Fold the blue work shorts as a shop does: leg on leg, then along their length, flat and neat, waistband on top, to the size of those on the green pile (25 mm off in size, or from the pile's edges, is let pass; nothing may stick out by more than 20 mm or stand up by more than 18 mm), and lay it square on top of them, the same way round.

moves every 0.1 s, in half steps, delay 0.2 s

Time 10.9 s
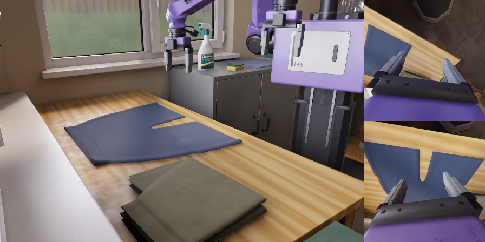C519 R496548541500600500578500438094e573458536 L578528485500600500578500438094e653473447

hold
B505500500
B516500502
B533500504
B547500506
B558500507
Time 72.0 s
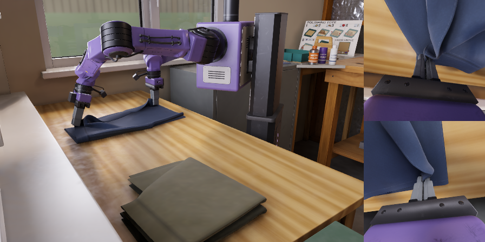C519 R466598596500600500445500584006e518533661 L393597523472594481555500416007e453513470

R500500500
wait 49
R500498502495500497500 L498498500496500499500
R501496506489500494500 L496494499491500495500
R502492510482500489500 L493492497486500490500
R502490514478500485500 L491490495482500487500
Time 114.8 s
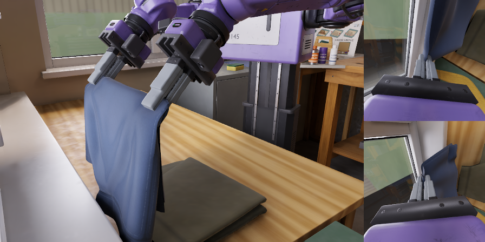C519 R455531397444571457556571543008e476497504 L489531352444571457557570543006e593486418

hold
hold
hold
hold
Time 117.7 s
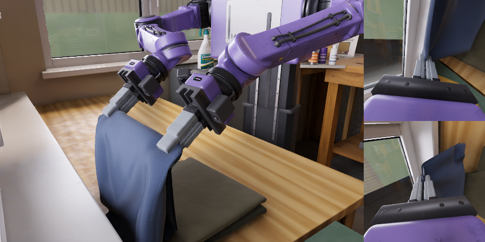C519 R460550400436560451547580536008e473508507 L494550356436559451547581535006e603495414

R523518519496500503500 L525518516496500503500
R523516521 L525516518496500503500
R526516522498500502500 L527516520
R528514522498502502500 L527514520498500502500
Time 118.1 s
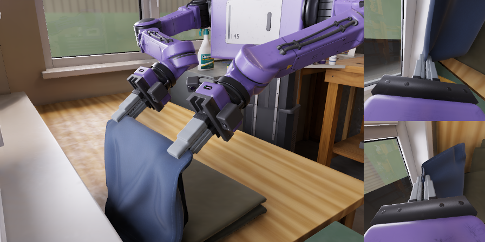C519 R464554404435557450545582535008e472511509 L498554359434557450546582534006e610498413

R527512520499502504500 L527512520498500502500
R525512520 L527512520499500504500
R525512520498500502500 L527514520
R526512522498500502500 L525514520496500503500
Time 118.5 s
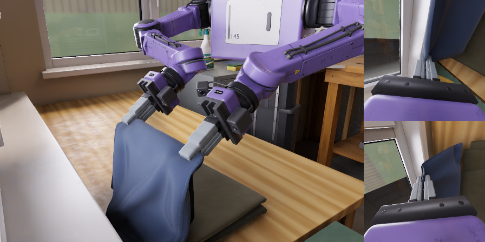C519 R469557407434556450544583534008e472511510 L503557363434555450544583533006e616500413

R526512522496500503500 L525512520496500503500
R526510522 L527512520
R525512520498500502500 L527510520498500502500
R523508517498500502500 L523508517498500502500
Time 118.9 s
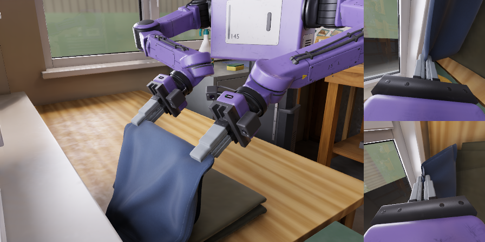C519 R473559410433554449543584533008e471512510 L507559366433554449543584532006e620502413

R518506513 L516506514
R509502509 L509502507
hold
R500500502
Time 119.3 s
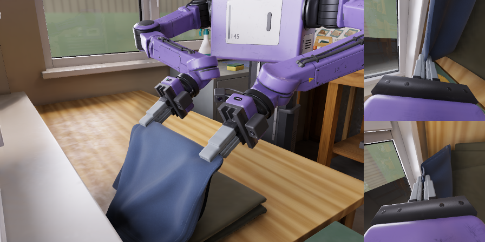C519 R477561413433553449542585532008e471512511 L511561369432553449542585532006e625503414

hold
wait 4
R505504505498500502500 L505504503
R509510509 L511508508
R516516514498500502500 L518516513498498502500
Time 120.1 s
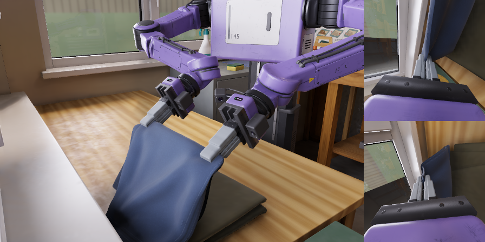C519 R477561413433553449542585532008e471512511 L511561369432553449542585532006e626503414

R519520515498500502500 L520520515
R521524517497500505500e505524505 L519524517499500504500
R519524519e505530507 L519524517499500504500
R519524517e507532507 L519524517496500503500
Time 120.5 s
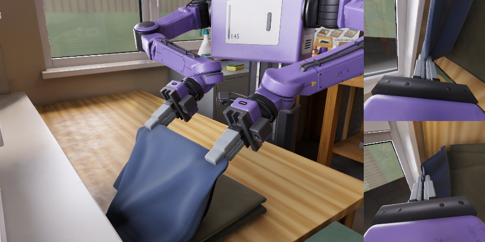C519 R480564416432552448541586532008e471513511 L514564371432552448541585531006e628505414

R519524517498500502500e505520505 L521524519496500503500
R519526517498500502500e509526505 L521524517
R519524519497500505500e509534509 L521524517498500502500
R519524517 L519524515498500502500
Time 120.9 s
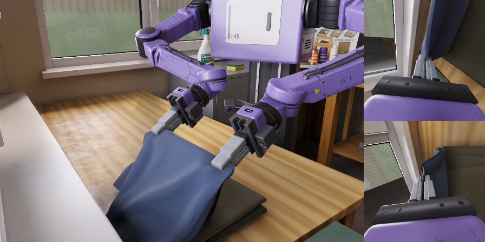C519 R484569419431550447539587530008e473519512 L518569375431550448540587530006e632509416

R519526517 L519526517498500502500
R519526517498500502500 L519526515497500505500
R519526517 L520526515
R520526515496500503500e513524504 L520526515
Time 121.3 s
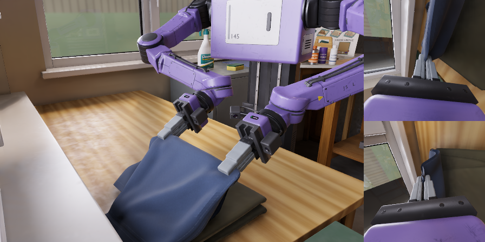C519 R487573422430548447538588529008e474523513 L521573377430548447539588529006e635512417

R519526515496502503500e515532508 L519526515498500502500
R519528515e515532508 L519528515498500502500
R519526515498500502500e513524504 L519528515496500503500
R519526515498500502500 L520526513
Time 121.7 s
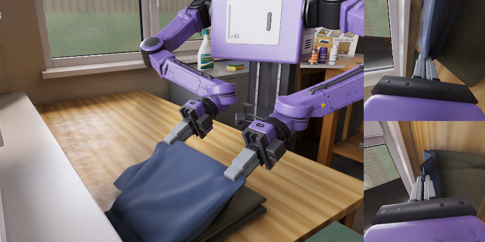C519 R491578424429546446537589528008e477528514 L525578380430547447537588528006e638515419

R519526515 L518526513498500502500
R519528515 L519528515
R519528515 L519528515
R519528515e513524508 L520528515
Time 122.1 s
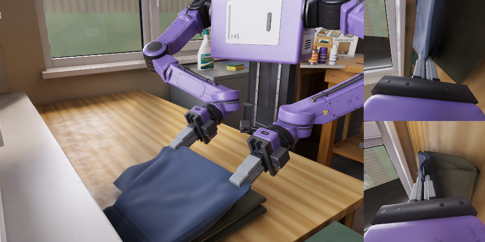C519 R494582427429545446536589527008e478530514 L527582382429545446536589527006e640517420

R519528515e516532514 L520528515
R519526515e516532514 L520526515e514516512
R521522517 L520522515
R523518519 L523518517
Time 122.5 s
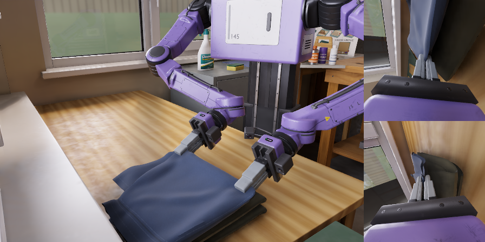C519 R497588429429545446536589527008e481534515 L531588385429545446536589527006e641519422

R525516520 L525514518
R523510517 L523510517
R518508513 L519508515
R511504508 L514506510
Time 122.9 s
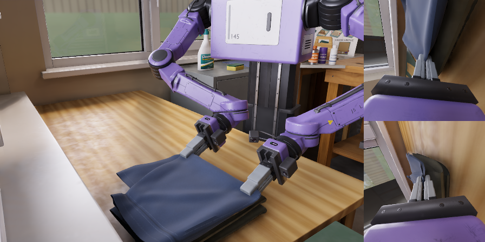C519 R501591433429545446536589527008e483538516 L535591388429545446536589527006e645521424

hold
hold
hold
hold
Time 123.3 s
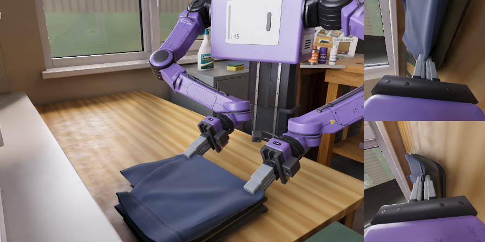C519 R503592434429545446536589527008e484538516 L536591389429545446536589527006e646521424

R502496502 L503502504
R505494503502500500500 L505502505502500498500
R507494505 L509502507
R507496507 L509502509
R509498507 L511502508
R507498505 L509502507
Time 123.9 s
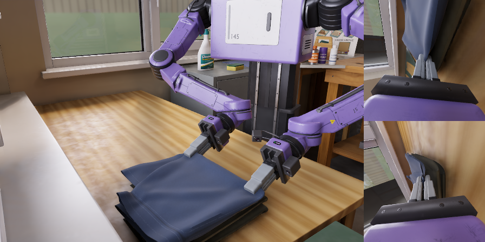C519 R503591434429546446536589528008e483537516 L537591389429545446536589527006e646521424

R505500503
R502500502500498500507 L502502502502500498508
R500498500 L500500500
R500494500500500500508 L502500502502500498511
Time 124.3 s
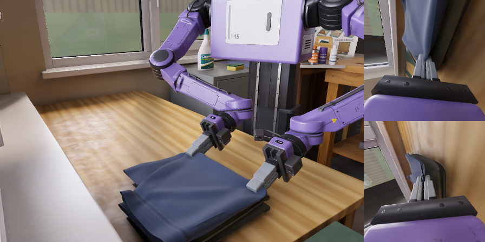C519 R504591435429546446536589528008e484537516 L538591391429545446536589527006e648520425

R497490496 L500498500
R497492496 L500500500
hold
hold
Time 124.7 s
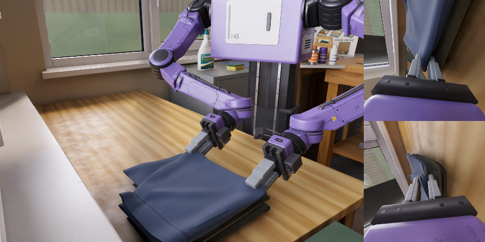C519 R504590435429546446536589528023e483537516 L538590390429545446536589527021e648520424

R505500503 L505502503
R509500507 L511502508
R516500512 L518502513
R520498515 L521502517
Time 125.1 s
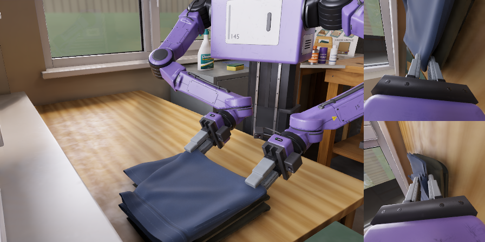C519 R504589435429546446536589528023e483537516 L538589390429546446536589528022e648519424

R523498517 L523502519
R523500517 L523502519
R521500517502500498500 L523502519502500498500
R521500517503500495500 L523502519503500495500
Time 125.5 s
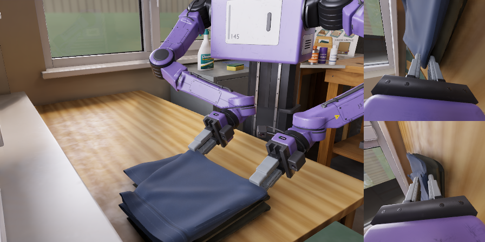C519 R507589437429546446536589528023e484537515 L541589392429546446536589528022e650518425

R521496517505500493500 L523500519505500493500
R521494517507500493500 L520492515507500491500
R518484513508500489500 L516484514508500489500
R514476512512500484500 L514474510512500484500
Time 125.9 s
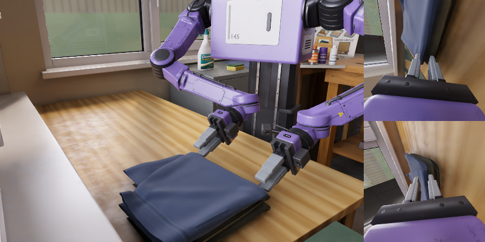C519 R512589440430549447538587530023e484536514 L546589396431549447539587529023e654515426

R507460507515500480500 L507460507515500480500
R503452504519500477503 L502452502519500477504
R500452498517500477500 L498452500519500477500
R495458495517500479507 L495458497519500477506
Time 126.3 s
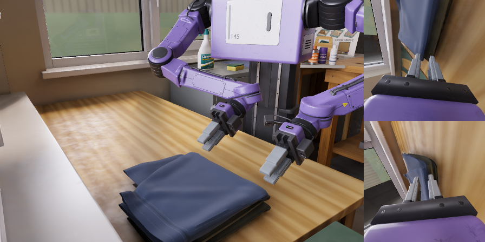C519 R514584442436559451547581536024e480534515 L548584398436559451547581536024e656509426

R491458491519500477500 L491458491518500475500e486476486
R488454488522500472506 L486454488522500470506e473480480
R484452486525502468500 L484454486525500468500
R481454485525500468507 L482454487527500466508
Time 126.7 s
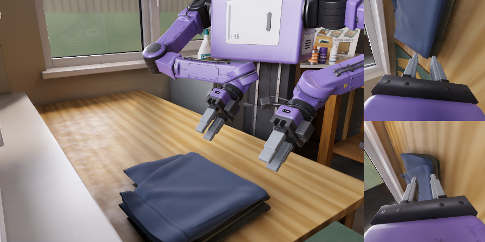C519 R514577442444571457556571544033e478531515 L547577397444571457556570543033e655505424

R479458483525500468500 L480458485527500466500
R477464481525500468508 L477462483527500466507
R475466480525500466500 L475466484527500468500
R470468478525500466507 L471468482525500468508
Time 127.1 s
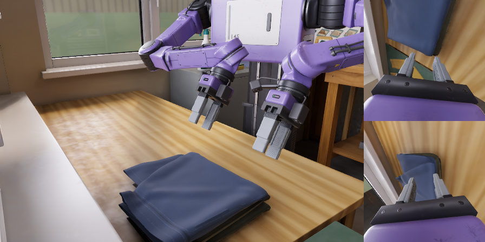C519 R510568439462588471569548554054e475528516 L544568394463588471570547553054e644500418

R466470477525500466500 L469470480525500466500
R464474475525500468506 L466472479525500466505
R464476475524500470500 L466476479523500468500
R468480477520500473503 L467482481520500473503
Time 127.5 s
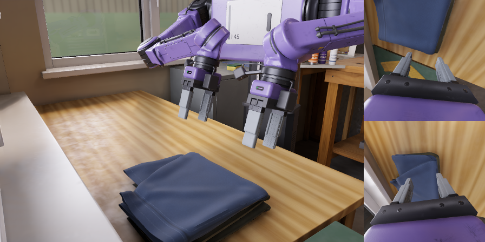C519 R505562435481597486577523559067e475525513 L539563391482597486577523559067e628495414

R473486482517500479500 L473488484515500480500
R478492487512500484500 L480492489512500484500
R487496492507500491500 L489494494
hold
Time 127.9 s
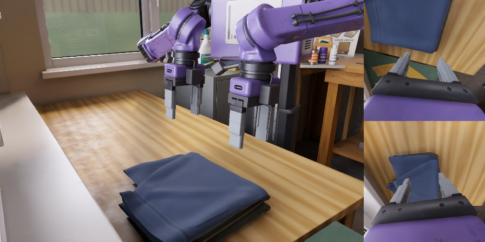C519 R500559431496600497579505561070e476521510 L534560388497600497580504561070e615493413

hold
L502500500500500500500
hold
hold
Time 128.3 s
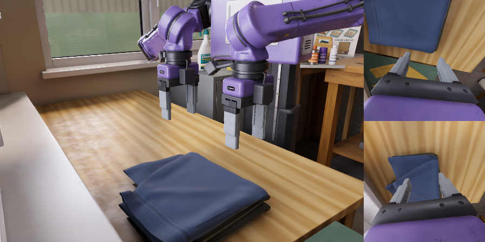C519 R498559430500600500579499561070e476520509 L532559387501600500580499561070e611492413

R502504514495496505500 L486500498497500505491
R506506529489490510500 L473500496493500509483
R509512547482480515500 L455502495486500516500
R511514557477474520500 L445502494483500521491
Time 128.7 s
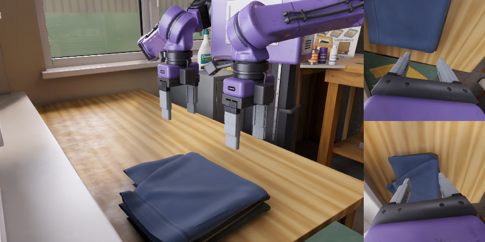C519 R498559431499600499579502562070e475521511 L531559386499600500580501561056e610492413

R512520563473472522500 L436506493482500525500
R512522563471472523500 L434508492482500525491
R511524557473472522500 L434512492482500525500
R510524553473470522500 L434512492482500525491e484528502
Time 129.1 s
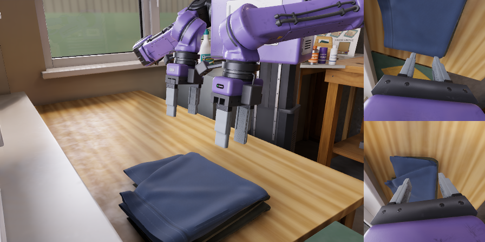C519 R500562441488598483567521571070e468528524 L521560385487599490578516560034e608495413

R509524547473472524500 L434512492482500525500e486534504
R509526543473472522500e485530577 L436514492480500525492e484532504
R508526537471472521500 L434514492480500525500
R507528535468472517500 L434516492482500525491
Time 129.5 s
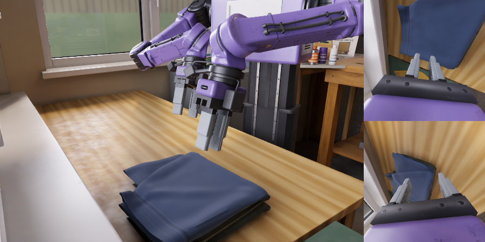C519 R502566450479591464549542576070e464533537 L510562384473594480575534557017e605500414

R505528532466472513500 L434518494483500523500
R506530529465472509500 L434522494483500521492
R506534527465472509500 L434526494483500521500
R508534525465470509500 L434530494483500521500
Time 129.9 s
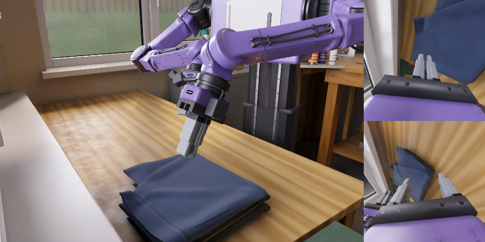C519 R503570455478581446533559574070e463537550 L500565383461588471569548553008e602503415

R506536523465470509500 L437532495483500523500
R505536521465472509500 L437536495483500521500
R505536517467474507500 L441534497485500520500
R506534513471476506500 L447532496486500516500
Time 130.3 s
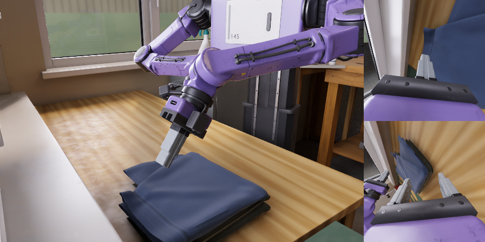C519 R504577461486564425515577562070e463538572 L487570382450577462561563547000e594511419

R503528510477480506500 L459526496488500514500
R505520505483484505500 L469520497492500511500
R503512504
L492506499
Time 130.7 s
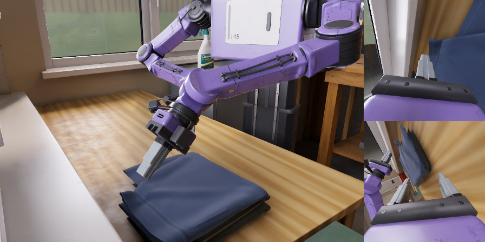C519 R505582463494551414505586551070e464537579 L478575381443570457556572542000e589515422

hold
L500500500
hold
hold
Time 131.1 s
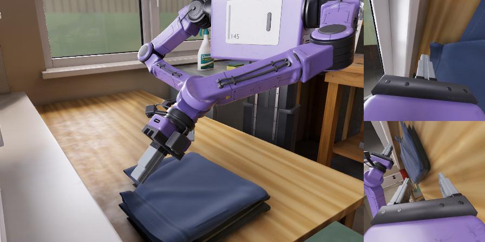C519 R505584463497547412502588547070e465537581 L476577381441567455553574541000e587517424

L500500500
L498504500
L496508499
L494512499498500500500
L494512499
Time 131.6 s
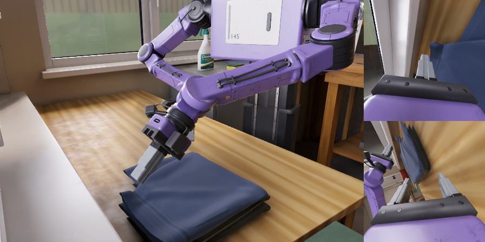C519 R505584463497547412502588547070e465537581 L476577381441567455553574541000e587517424

L492512501
L494512499
L494512499
L494512499
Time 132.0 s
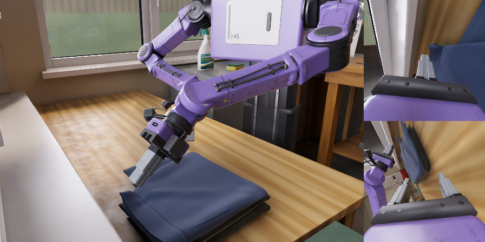C519 R505584463497547412502588547070e465537581 L475579381441567455553575540000e585518425

L492512499
L492512499
L492510499
L494510499
